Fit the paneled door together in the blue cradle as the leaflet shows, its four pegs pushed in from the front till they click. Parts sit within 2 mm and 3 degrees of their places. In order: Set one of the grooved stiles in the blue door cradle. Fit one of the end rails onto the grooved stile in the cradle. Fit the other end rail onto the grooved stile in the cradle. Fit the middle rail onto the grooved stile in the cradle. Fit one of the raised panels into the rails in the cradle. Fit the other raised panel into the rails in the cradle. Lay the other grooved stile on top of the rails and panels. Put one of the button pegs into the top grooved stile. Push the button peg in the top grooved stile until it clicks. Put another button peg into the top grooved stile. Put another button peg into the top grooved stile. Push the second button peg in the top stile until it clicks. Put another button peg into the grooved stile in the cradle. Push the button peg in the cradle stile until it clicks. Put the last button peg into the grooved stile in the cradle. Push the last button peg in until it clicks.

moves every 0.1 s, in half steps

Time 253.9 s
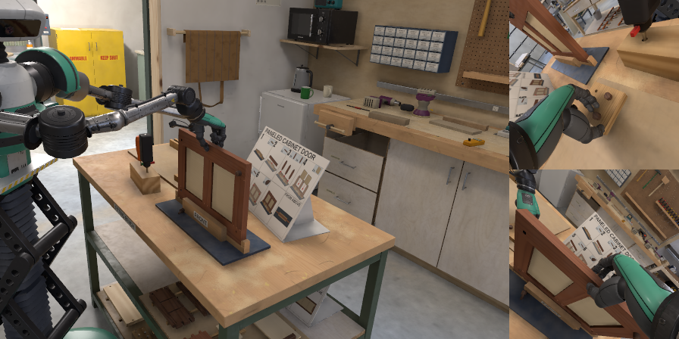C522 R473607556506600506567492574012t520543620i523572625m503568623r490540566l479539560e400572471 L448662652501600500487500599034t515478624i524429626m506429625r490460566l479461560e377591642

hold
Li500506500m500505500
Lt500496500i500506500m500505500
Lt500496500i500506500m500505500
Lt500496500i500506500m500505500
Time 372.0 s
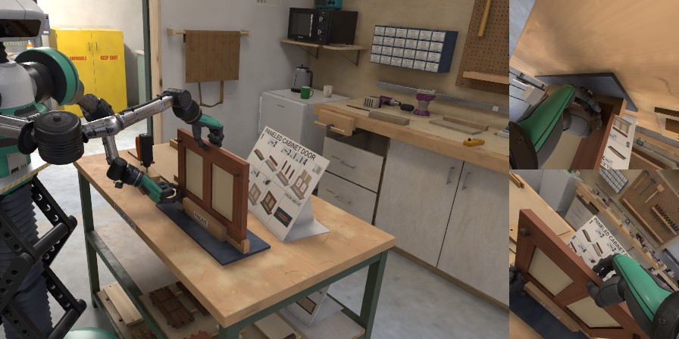C522 R471607554509599509565487575012t521544619i523573625m503569624r490540566l479539560e399575467 L442659589581506558461431561009t514466624i524440625m506442625r490457556l478458551e357606642

Lt500501500i500498500m500497500
Lt500502500i500497500m500497500
Lt501509500i500492500m500491500r500500503l501502502
Lt501509500i500494500r500501504l500501503
Lt501509499i500497500r500502507l501502506
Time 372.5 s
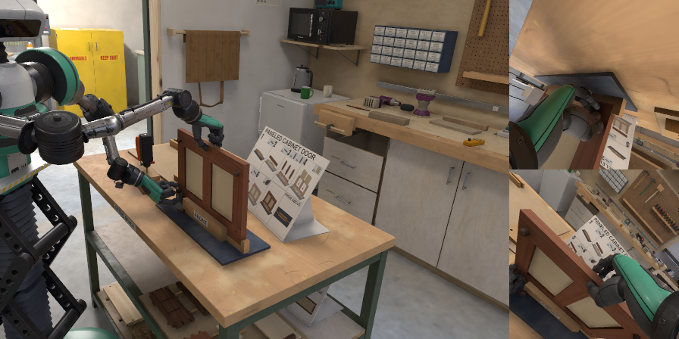C522 R471607555509599509565487575012t521544619i523573625m503569624r490540566l479539560e399574467 L442659589581506558461431561024t515472624i524433625m506434625r490458558l478459553e357606642

Lt500505500l500500504
Lt500501500m501500500r499500503l500500502
Lt500498500r500500502l500500502
Lt500498500r500500502
hold
Lr500500502l500500501
L492498496
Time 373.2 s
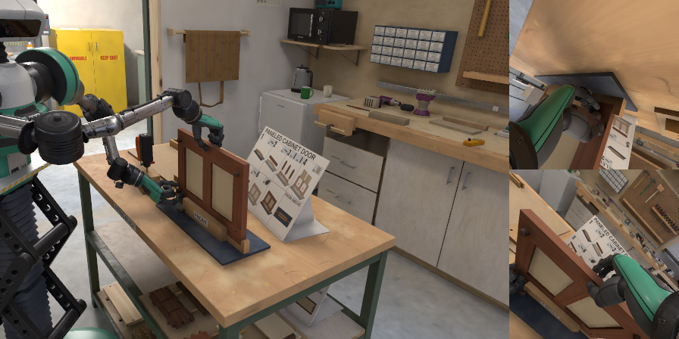C522 R471607555509599509565487575012t521544619i523573625m503569624r490540566l479539560e399574467 L442659589581506558461431561027t515475624i524433625m507432625r490459566l478460559e357606642

L484498489
L479502482499502504500l501501501
L482504479494502508500
L489508480489504516500
L500512481484506522500
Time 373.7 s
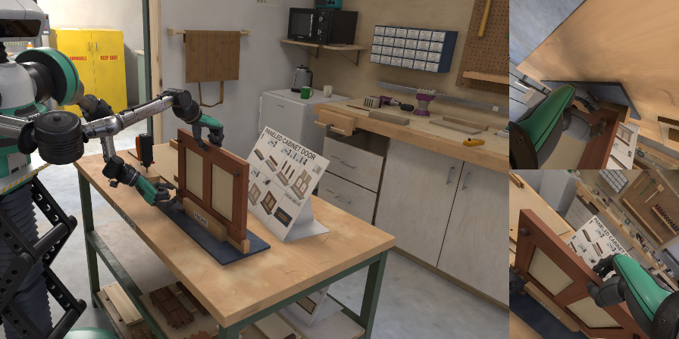C522 R471607554509599509565487575012t521544619i523573625m503569624r490540566l479539560e399574467 L438661584582517556469431566027t515475624i524433625m507432625r490459566l479461560e357607642

L509510489484506522500
L511504496488504515500
L512502504
L514500510499500503500
L517500513
